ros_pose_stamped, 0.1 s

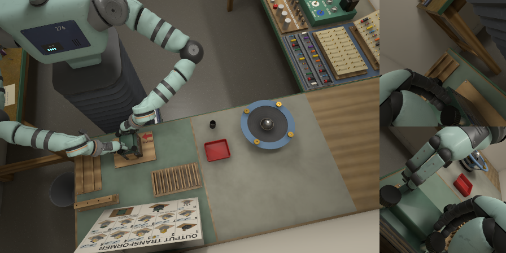R 431 87 136, 1 -1 -100, 0 100 -1, 30, tips 12 18 104, 20 60 105, 5 60 105. L 352 151 135, 0 0 -100, 0 100 0, 30, tips 13 -18 104, 20 -61 105, 6 -61 105. Base. Camera 780 392 1097, -38 1 -93, 20 98 -7
right_pose: {position: {x: 0.4309, y: 0.0870, z: 0.1358}, orientation: {x: 0.000, y: 1.000, z: -0.003, w: 0.003}}
right_gripper: {position: 0.0299}
right_thumb: {thumb_x: 0.0122, thumb_y: 0.0177, thumb_z: 0.1042}
right_index: {index_x: 0.0202, index_y: 0.0601, index_z: 0.1051}
right_middle: {middle_x: 0.0055, middle_y: 0.0603, middle_z: 0.1051}
left_pose: {position: {x: 0.3517, y: 0.1510, z: 0.1346}, orientation: {x: 0.002, y: -1.000, z: 0.001, w: 0.002}}
left_gripper: {position: 0.0302}
left_thumb: {thumb_x: 0.0131, thumb_y: -0.0182, thumb_z: 0.1045}
left_index: {index_x: 0.0199, index_y: -0.0608, index_z: 0.1053}
left_middle: {middle_x: 0.0057, middle_y: -0.0612, middle_z: 0.1052}
base: {forward: 0.0000, left: 0.0000, turn_left: 0.000}

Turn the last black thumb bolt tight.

right_pose: {position: {x: 0.4317, y: 0.0878, z: 0.1352}, orientation: {x: -0.033, y: 0.999, z: 0.000, w: 0.002}}
right_gripper: {position: 0.0205}
right_thumb: {thumb_x: 0.0132, thumb_y: 0.0231, thumb_z: 0.1037}
right_index: {index_x: 0.0197, index_y: 0.0581, index_z: 0.1051}
right_middle: {middle_x: 0.0055, middle_y: 0.0578, middle_z: 0.1046}
left_pose: {position: {x: 0.3519, y: 0.1510, z: 0.1347}, orientation: {x: 0.030, y: -1.000, z: 0.000, w: 0.001}}
left_gripper: {position: 0.0205}
left_thumb: {thumb_x: 0.0131, thumb_y: -0.0234, thumb_z: 0.1035}
left_index: {index_x: 0.0199, index_y: -0.0583, index_z: 0.1048}
left_middle: {middle_x: 0.0057, middle_y: -0.0587, middle_z: 0.1047}
